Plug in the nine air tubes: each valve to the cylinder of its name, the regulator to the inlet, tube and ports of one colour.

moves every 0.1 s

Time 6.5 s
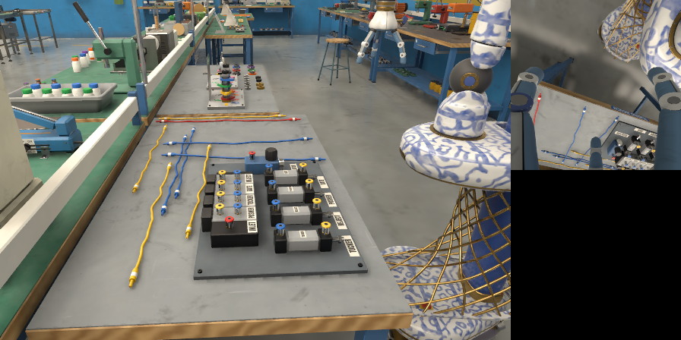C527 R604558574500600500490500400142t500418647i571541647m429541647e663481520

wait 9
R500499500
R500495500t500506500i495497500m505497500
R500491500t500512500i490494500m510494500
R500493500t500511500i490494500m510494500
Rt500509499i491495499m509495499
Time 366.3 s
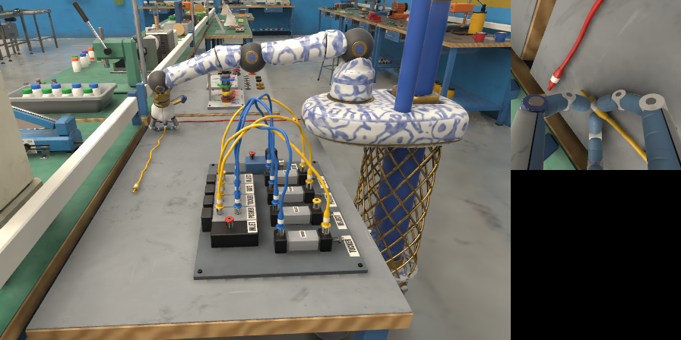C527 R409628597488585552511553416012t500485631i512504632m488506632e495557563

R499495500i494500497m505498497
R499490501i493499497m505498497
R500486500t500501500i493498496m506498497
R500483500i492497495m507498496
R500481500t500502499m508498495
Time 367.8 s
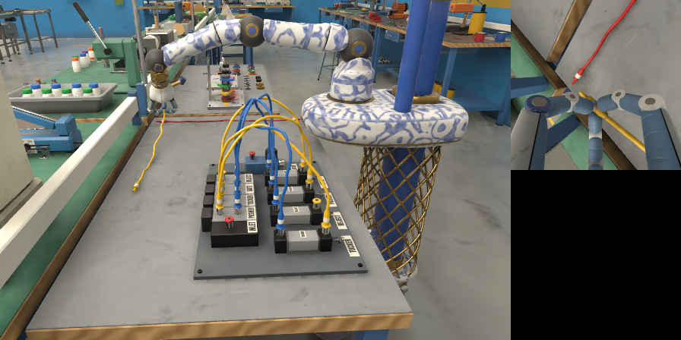C527 R410608595489585551513552416009t500488630i512504632m488506632e496535565

R515448494495497491500
R519442494493495489500i490499493
R523439494491493487500
R526438496489492487500
R529439498487490487500t500499502
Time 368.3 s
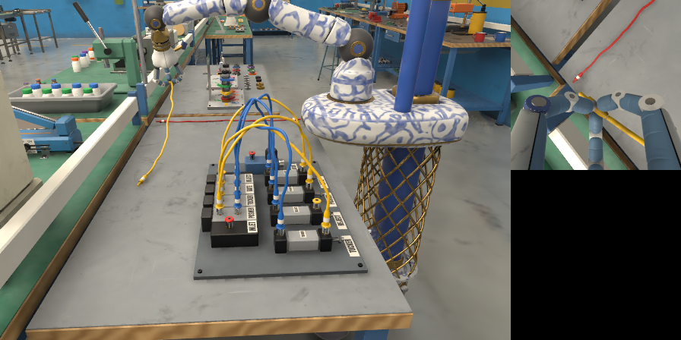C527 R421579591501592538530536412009t500487630i512504632m488507632e501516568

R531440499485488488500
R533443501484486489500
R536444504483485490500
R539447507483484492500m509498494
R540451510484484495500
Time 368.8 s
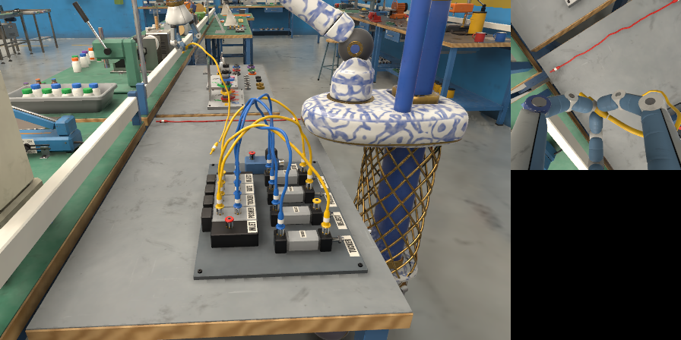C527 R439550591510599513556505418010t500487631i512504632m489507632e513499578

R540455512485485496500
R538459512487487497500e530477522
R534465511490489498500
R528472510493492499500
R523476508494494499500
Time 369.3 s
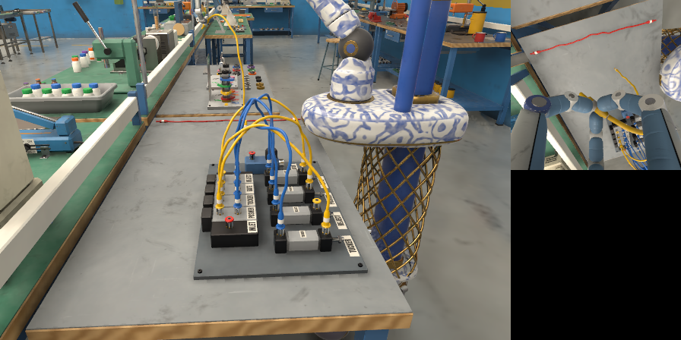C527 R457530596512599497573489432010t500487631i512504632m489507632e528486587

R518481506496496499500
R513487505
R508493502i489499493
hold
hold
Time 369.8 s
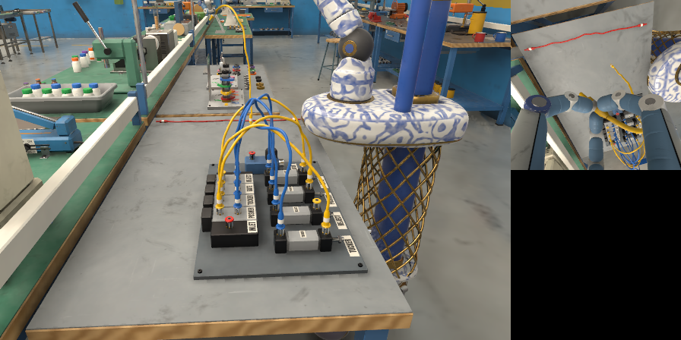C527 R463524597512599494575487435010t500487631i512504632m489507632e533483588

Ri489499492
hold
hold
hold
hold
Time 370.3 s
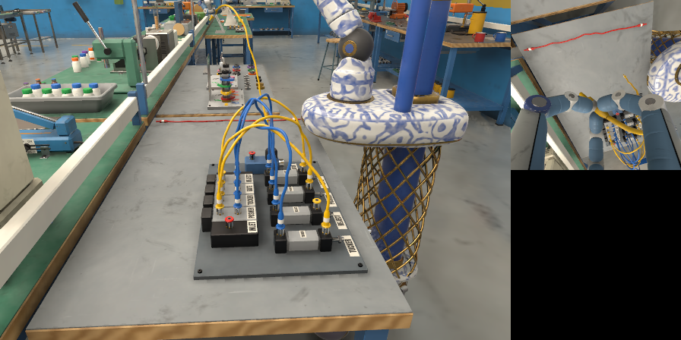C527 R463524597513599494575487435010t500487631i512504632m489507632e533483588

B500501500
B500507500
R500499500 B500518500
B501530500
B501541500
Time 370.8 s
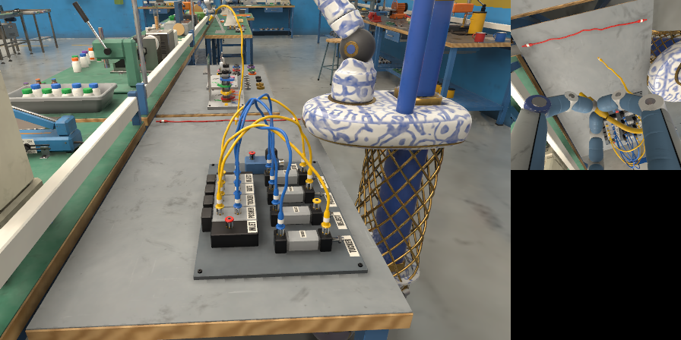C527 R464524591513599494575486435010t500487631i512504632m489507632e533483581

B501547500
B501551499
B502550499
B502547500
B501541500
